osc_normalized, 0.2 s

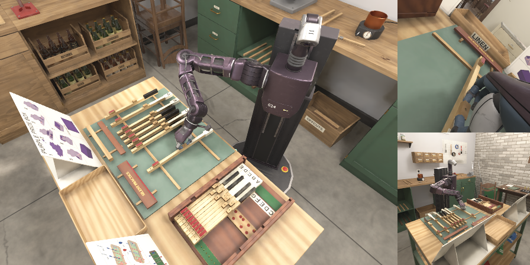R 407 -339 36, 0 0 -100, 91 -41 0, 11, tips 14 22 90, 15 55 91, 6 37 60, -8 34 53, -17 33 49. Base. Camera 967 8 967, -56 -27 -78, -44 90 0

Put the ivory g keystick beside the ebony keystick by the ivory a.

[-0.002, 0.000, 0.009, 0.000, 0.000, 0.000, 1.00, 0.001, 0.006, 0.003, 0.005, -0.007, 0.007, 0.000, 0.000, -0.015, 0.000, 0.000, -0.008, 0.001, 0.000, -0.006, 0.000, 0.000, 0.000]
